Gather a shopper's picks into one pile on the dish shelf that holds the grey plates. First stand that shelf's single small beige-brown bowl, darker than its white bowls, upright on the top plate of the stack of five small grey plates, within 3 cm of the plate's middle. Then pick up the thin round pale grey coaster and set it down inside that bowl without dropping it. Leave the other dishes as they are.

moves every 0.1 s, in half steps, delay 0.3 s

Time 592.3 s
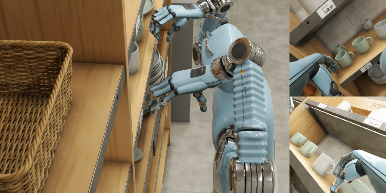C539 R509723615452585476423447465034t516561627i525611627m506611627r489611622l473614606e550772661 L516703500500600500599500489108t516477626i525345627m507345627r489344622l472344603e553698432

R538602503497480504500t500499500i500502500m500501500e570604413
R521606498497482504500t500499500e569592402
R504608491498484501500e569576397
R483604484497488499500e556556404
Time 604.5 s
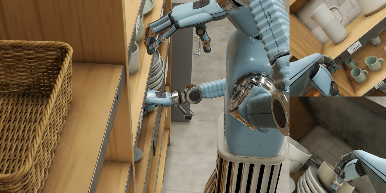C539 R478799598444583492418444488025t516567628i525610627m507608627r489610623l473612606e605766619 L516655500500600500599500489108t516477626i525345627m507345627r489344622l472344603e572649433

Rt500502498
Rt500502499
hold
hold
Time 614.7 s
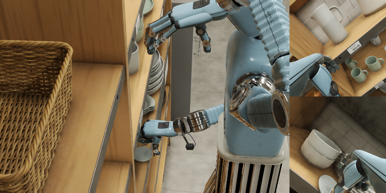C539 R487815570475597502404474510062t516530627i516648628m507569582r490563571l479561563e602773601 L516655500500600500599500489108t516477626i525345627m507345627r489344622l472344603e572649433

R500520500
R500516500
R500512500
hold
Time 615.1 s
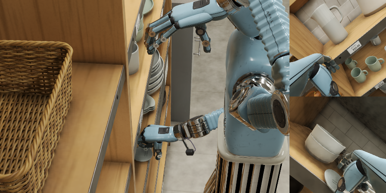C539 R487821570474597503404474511063t516530627i516648628m507569582r490563571l479561563e602773599 L516655500500600500599500489108t516477626i525345627m507345627r489344622l472344603e572649433

hold
Ri500498499
Rt500505502i500489499
Rt500511501i500489500
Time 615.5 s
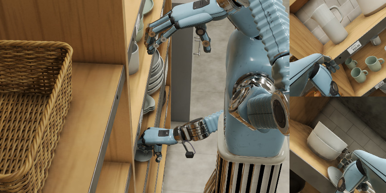C539 R487824570474597503404474511063t516529627i516648628m507569582r490563571l479561563e602773598 L516655500500600500599500489108t516477626i525345627m507345627r489344622l472344603e572649433

Rt500506500i500497501m500500499r500500499
Rt500509500i500492503m500499496r500500497l501500497
Rt500513500i500484503m500499496r500500496l501500496
Rt500516500i501480502m500499496r500500496
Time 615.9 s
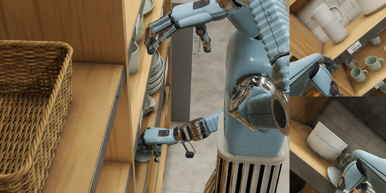C539 R487824570474597503404474511051t516537628i516639627m507569582r490563571l479561563e602773598 L516655500500600500599500489108t516477626i525345627m507345627r489344622l472344603e572649433

Ri501481501m500499496r500500496l501500496
Rt500509500m500499496r500500496
Rt500507500i501483501m500499496r500500496l501500497
Rt500506500i501486501m500499496r500500496l500500497
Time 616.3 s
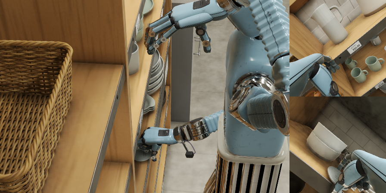C539 R487823570474596503404474510044t516543629i516638628m507569577r490563567l479561559e602773598 L516655500500600500599500489108t516477626i525345627m507345627r489344622l472344603e572649433

Rt500505501i501488502m500499496r500500496l500500497
Rt500504501i500489502m500500496r499500496l500500497
Ri500490501m500500496r499501497l500501497
Ri500489501m500500496
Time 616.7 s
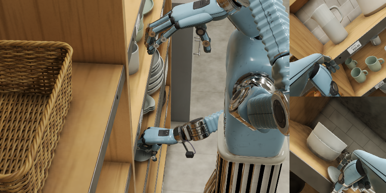C539 R487824570474596503404474511045t516541628i516638628m507568573r491562562l479561554e602773598 L516655500500600500599500489108t516477626i525345627m507345627r489344622l472344603e572649433

R501504502t500506500i501487501m500500497r500502499l500501499
Rt500504500i501489501m500501498r500502499
R501502502t500505500
R500500500i500490501
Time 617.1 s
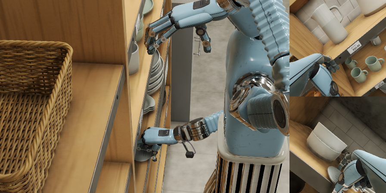C539 R487824570474596503404474510045t516542628i516638628m507568568r490563559l478562551e602773598 L516655500500600500599500489108t516477626i525345627m507345627r489344622l472344603e572649433

R500498500t500504501i500491501
R500496500i500492501
R500492500t500503500
R500488500
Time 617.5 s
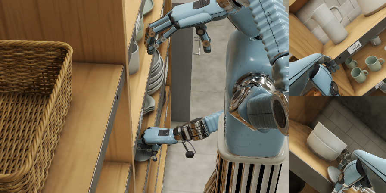C539 R487823570474597503404474511046t516541628i516638628m507569566r491564558l478562551e602773598 L516655500500600500599500489108t516477626i525345627m507345627r489344622l472344603e572649433

R500486500
R500486500
R500488500i500493501
R500492500
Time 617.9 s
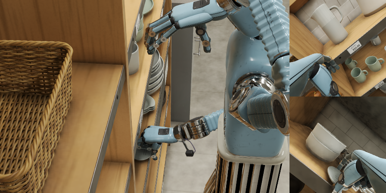C539 R487822570474597503404474511047t516540628i516638628m507569566r491564558l478562551e602773599 L516655500500600500599500489108t516477626i525345627m507345627r489344622l472344603e572649433

hold
hold
R500490500
R500480500
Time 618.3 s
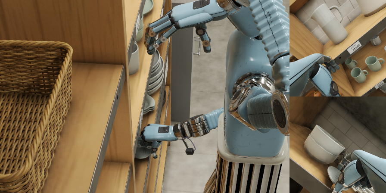C539 R487820570474597503404474511047t516540627i516638628m507569566r491564558l478562551e602773599 L516655500500600500599500489108t516477626i525345627m507345627r489344622l472344603e572649433

R498462501
R496446502
R496434502
R495428503e487500522
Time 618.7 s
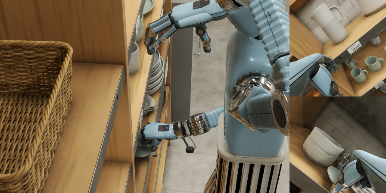C539 R487815570474597503404474511047t516540627i516638628m507569566r491564558l478562551e602773601 L516655500500600500599500489108t516477626i525345627m507345627r489344622l472344603e572649433

R491424509501500502500e479500524
R484424517502500504500
R473426530500500504500
R464434543498500505500
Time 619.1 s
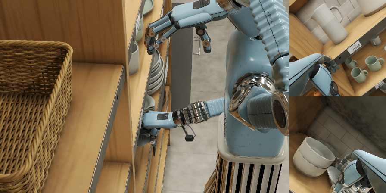C539 R486802571474597503404474511047t516540627i516638628m507569566r491564558l478562551e600773603 L516655500500600500599500489108t516477626i525345627m507345627r489344622l472344603e572649433

R454456555496500506500
R444478562494500505500
R440492567493500504500
R440500567493500504500e461482551
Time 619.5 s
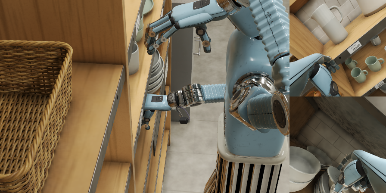C539 R479787578471596502405471511047t516540627i516638628m507569566r491564558l478562551e594773610 L516655500500600500599500489108t516477626i525345627m507345627r489344622l472344603e572649433

R447504559494502505500e468482543
R457504549494502505500e476486532
R472502532e485492519
R483500520
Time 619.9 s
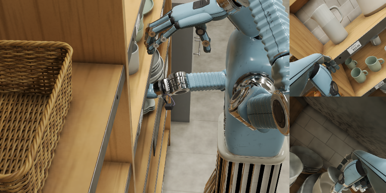C539 R466786592469595497406469512047t516540627i516638628m507569566r491564558l478562551e584770621 L516655500500600500599500489108t516477626i525345627m507345627r489344622l472344603e572649433

R494500510498500501500
hold
R500502500
hold
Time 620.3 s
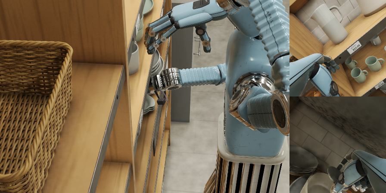C539 R461786599467594495406468513047t516540627i516638628m507569566r491564558l478562551e580767627 L516655500500600500599500489108t516477626i525345627m507345627r489344622l472344603e572649433

hold
R500508500500500496500
R500520500496498488500
R496534502493498481500
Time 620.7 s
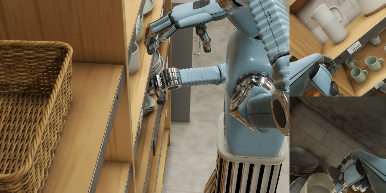C539 R460787599467594494406468513047t516540627i516638628m507569566r491564558l478562551e580767627 L516655500500600500599500489108t516477626i525345627m507345627r489344622l472344603e572649433

R494542501491496478500
R496548502490496476500
R496546502490496476500
R496536502492498479500i501494500
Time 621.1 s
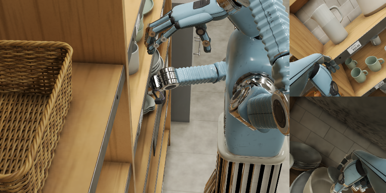C539 R460793599477597490403478513047t516540627i516638628m507569566r491564558l478562551e577766629 L516655500500600500599500489108t516477626i525345627m507345627r489344622l472344603e572649433

R498524501495498485500
R498518501496498488500
R499514503496500493500t501503501i500495501
R501506502498500496500t500501500i500498500
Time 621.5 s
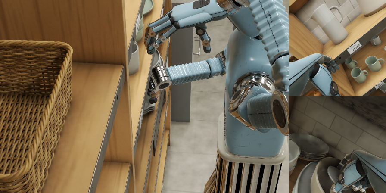C539 R460802598494598483401496512047t516540627i517639628m507569566r491564558l478562551e570763633 L516655500500600500599500489108t516477626i525345627m507345627r489344622l472344603e572649433

Rt500499500i500501500
R500500500t500496499i500503500
Rt500495499i500504500
hold
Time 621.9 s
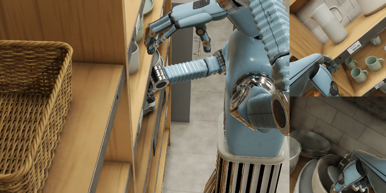C539 R460804599498598481401500511048t516540628i517640628m507569566r491564558l478562551e569762634 L516655500500600500599500489108t516477626i525345627m507345627r489344622l472344603e572649433

Ri500504500
Rt500495499
Ri500505499
Rt500495499i500505499
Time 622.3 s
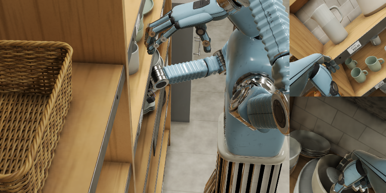C539 R460804599497598482401499511050t516538627i517641628m507569566r491564558l478562551e569762634 L516655500500600500599500489108t516477626i525345627m507345627r489344622l472344603e572649433

Rt499494499i500506498r501500500l499500500
Ri500507498
Rt499493499
Ri500508498
Rt500492498r499500500l501500500
R502502499i500509497
R502494499503500505500t500494499i500503498m500500515r499499513l503499511
R504482498504500512500t500498500i500499499m500499512r500499511l503499509
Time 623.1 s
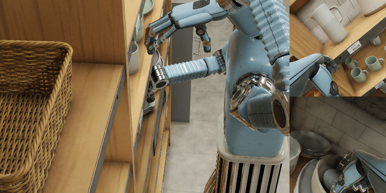C539 R460804599498598481401500511051t516538628i516642629m507569566r491564558l477562551e568762634 L516655500500600500599500489108t516477626i525345627m507345627r489344622l472344603e572649433

R504462498507502519500t500501500i500496500m500500504r500500503l502500502
R505448497510504524500t500502500m500499496
R507444496512504528500t501497499i500504499m500501504r499500503l500500502
R509444495510504529500t500495499i500507498m500501503r499500507l501498504e539514480
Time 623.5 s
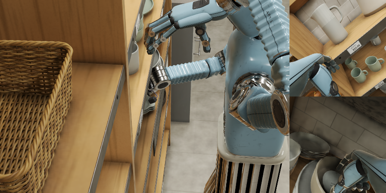C539 R460801599492598484401494511053t516536628i516641628m507568578r491563568l480561560e570763633 L516655500500600500599500489108t516477626i525345627m507345627r489344622l472344603e572649433

R531450495511504526500i500506499m500501503r500500506l501499504
R560460494513502520500t500497501i500504499m500501503l501500502
R586472492512502514500t500498501i500502500m500500503
R601480491510500511500t500498500i500503500
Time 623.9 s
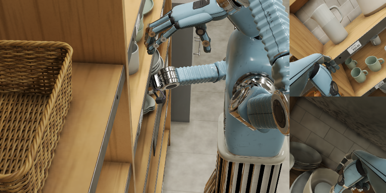C539 R462789598472596492405473513056t516534627i516644627m507569579r490563571l480560561e578766629 L516655500500600500599500489108t516477626i525345627m507345627r489344622l472344603e572649433

R604484492508500507500t500497498
R597486493507500505500t500495499i500502500e609468476
R575490493507500505500e586470479
R549496495e556478483
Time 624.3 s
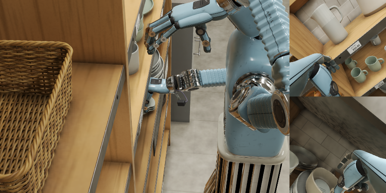C539 R480783597462593500408462511061t516531627i516648627m507569581r491563572l480560562e598766624 L516655500500600500599500489108t516477626i525345627m507345627r489344622l472344603e572649433

R523500497
R506500499t500501499
hold
hold
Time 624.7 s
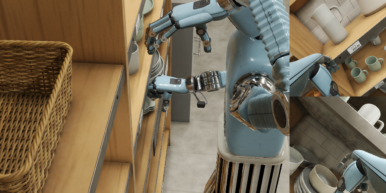C539 R494781596460591504409459510066t516527627i516649627m507569581r491563572l480560562e617760619 L516655500500600500599500489108t516477626i525345627m507345627r489344622l472344603e572649433

hold
hold
hold
hold
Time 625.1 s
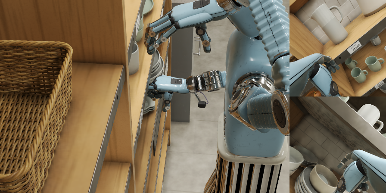C539 R495781596460591504409459510064t516529626i516649627m507569581r491563572l480560562e618760619 L516655500500600500599500489108t516477626i525345627m507345627r489344622l472344603e572649433

hold
hold
hold
hold
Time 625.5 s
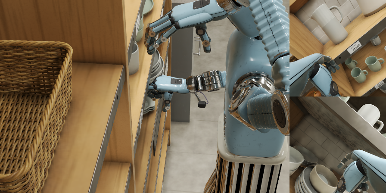C539 R495781596460591504409460510064t516529626i516649627m507569581r491563572l480560562e618760619 L516655500500600500599500489108t516477626i525345627m507345627r489344622l472344603e572649433

hold
hold
hold
hold
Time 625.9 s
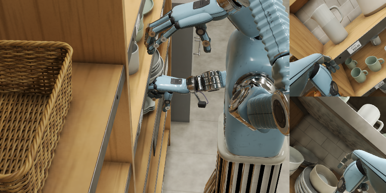C539 R495781596460591504409460510064t516529626i516649627m507569581r491563572l480560562e618760619 L516655500500600500599500489108t516477626i525345627m507345627r489344622l472344603e572649433

done
